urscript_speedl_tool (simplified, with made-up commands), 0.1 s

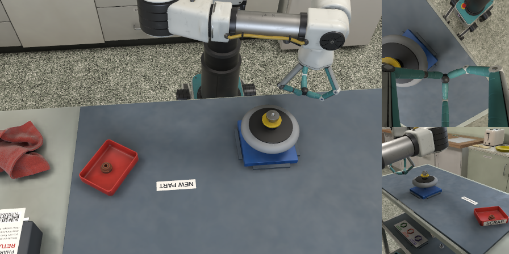R 284 830 692, 0 100 0, 92 0 38, 13, tips 0 -13 167, 11 6 167, -12 6 167. Camera 928, -1 81 59, 100 2 0

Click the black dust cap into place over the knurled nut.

speedl(in_tool([-0.074, -0.198, -0.111, 0.00, 0.00, 0.00]), a=5)
rq_move(255)
set_thumb([0.000, 0.000, 0.000])
set_index([0.000, 0.000, 0.000])
set_middle([0.000, 0.000, 0.000])
